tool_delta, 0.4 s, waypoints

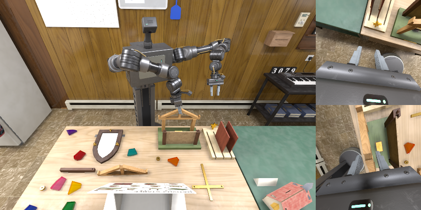R 157 646 769, 26 96 0, 2 0 -100, 43. L 448 628 941, 8 91 -41, -100 6 -7, 39. Base. Camera 882, 1 62 79, 100 -1 0

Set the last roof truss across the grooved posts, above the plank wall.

R473517447500501500500 L500500500 B500500500
